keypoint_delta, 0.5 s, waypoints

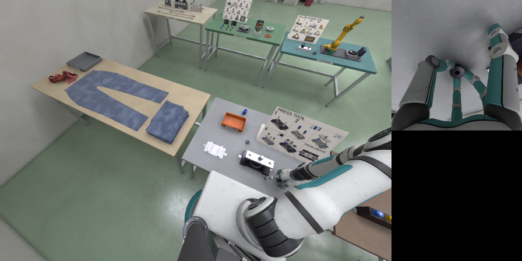R 564 922 161, 0 100 0, 44 0 90, 27, tips 0 -21 145, 90 -29 145, 13 18 146, -12 17 146, -89 -29 145. Base. Camera 1791, 0 86 51, 100 0 0

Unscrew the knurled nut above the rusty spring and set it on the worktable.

R500501500499500497503500505t500499500i500500500m500501500r500501500l500500500
